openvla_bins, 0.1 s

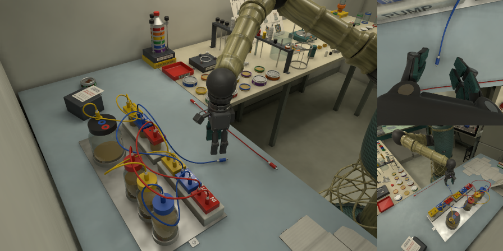R 93 58 954, -1 78 63, -16 -62 77, 60. Camera 737, 1 -78 -63

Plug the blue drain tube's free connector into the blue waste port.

129 135 133 128 127 127 46
